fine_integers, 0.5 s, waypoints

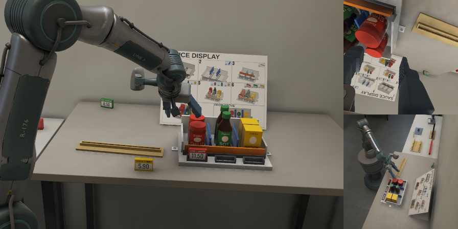R 304 -557 143, 53 -37 -76, 57 82 0, 80. Base. Camera -615 10 581, 78 -49 -38, -51 -86 5
30424,-55687,14288,7342,23451,-2707,8007,0,0,0

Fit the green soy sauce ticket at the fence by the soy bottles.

49341,-53146,12845,8403,22865,-3184,8007,12,-14,4
